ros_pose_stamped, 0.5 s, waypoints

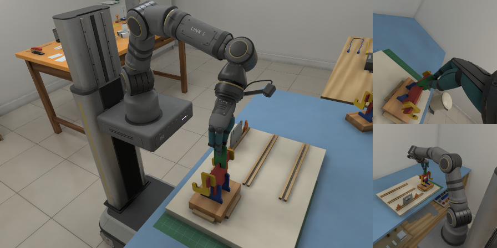R 505 -225 195, 2 -9 -100, -3 -100 9, 0, tips 13 33 105, 13 46 106, 5 37 55. Base. Camera 707 -646 586, -47 68 -56, 84 54 -5
pose: {position: {x: 0.5051, y: -0.2249, z: 0.1953}, orientation: {x: 0.999, y: -0.016, z: 0.010, w: 0.044}}
gripper: {position: 0.0000}
thumb: {thumb_x: 0.0129, thumb_y: 0.0334, thumb_z: 0.1051}
index: {index_x: 0.0134, index_y: 0.0464, index_z: 0.1059}
middle: {middle_x: 0.0053, middle_y: 0.0372, middle_z: 0.0547}
base: {forward: 0.0000, left: 0.0000, turn_left: 0.000}

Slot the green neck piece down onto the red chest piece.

pose: {position: {x: 0.5081, y: -0.2248, z: 0.1809}, orientation: {x: 0.999, y: -0.015, z: -0.004, w: 0.044}}
thumb: {thumb_x: 0.0135, thumb_y: 0.0422, thumb_z: 0.1019}
index: {index_x: 0.0144, index_y: 0.0377, index_z: 0.1030}
middle: {middle_x: 0.0053, middle_y: 0.0372, middle_z: 0.0545}
base: {forward: 0.0001, left: -0.0001, turn_left: 0.000}
